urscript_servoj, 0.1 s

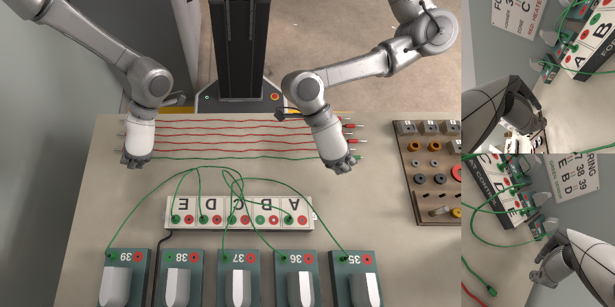R joints 102 45 -145 122 31 -66 111, 591 -276 141, 0 -53 -85, 99 8 -6, 8, tips 16 33 134, 17 68 136, 7 47 80, -11 44 71. L joints 43 43 -69 113 5 -109 66, 603 262 136, 0 57 -82, -98 -14 -10, 8, tips 16 -33 134, 17 -68 135, 7 -47 81, -11 -43 71. Torso joints 829. Base. Camera 888 8 844, -40 -4 -92, -1 100 -4
servoj([1.7847, 0.7807, -2.5312, 2.1357, 0.5328, -1.1436, 1.9435]) # right
rq_move(235) # right
set_thumb([0.016, 0.033, 0.134]) # right
set_index([0.017, 0.068, 0.136]) # right
set_middle([0.007, 0.047, 0.080]) # right
set_ring([-0.011, 0.044, 0.071]) # right
servoj([0.7472, 0.7448, -1.2035, 1.9636, 0.0904, -1.8952, 1.1606]) # left
rq_move(234) # left
set_thumb([0.016, -0.033, 0.134]) # left
set_index([0.017, -0.068, 0.135]) # left
set_middle([0.007, -0.047, 0.081]) # left
set_ring([-0.011, -0.043, 0.071]) # left
set_torso([0.829])
set_base([0.000, 0.000, 0.0000])

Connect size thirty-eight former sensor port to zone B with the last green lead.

servoj([1.7075, 0.7085, -2.4949, 2.1350, 0.5881, -1.3470, 1.9281]) # right
set_index([0.016, 0.068, 0.136]) # right
servoj([0.7341, 0.7800, -1.2883, 1.9706, 0.0485, -1.9160, 1.1048]) # left
rq_move(235) # left
set_middle([0.007, -0.047, 0.080]) # left
set_ring([-0.011, -0.043, 0.072]) # left
set_base([0.000, 0.000, 0.0004])
